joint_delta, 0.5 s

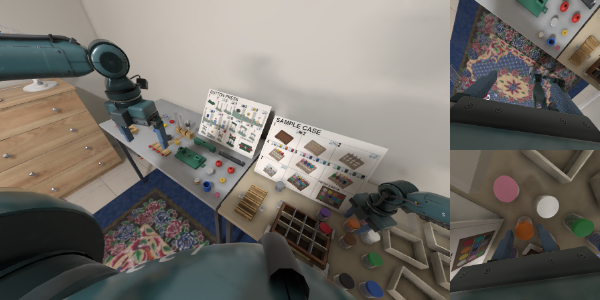R joints 73 57 -106 82 -95 60 -88, 460 -376 827, -1 1 -100, -90 -43 0, 48. L joints -26 114 32 117 111 -83 38, 373 338 1128, 0 0 -100, 0 -100 0, 110. Torso joints 472. Base. Head 16 43. Camera 109 23 1406, 71 20 -68, 28 -96 0

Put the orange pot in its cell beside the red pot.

R500500500501500500500452
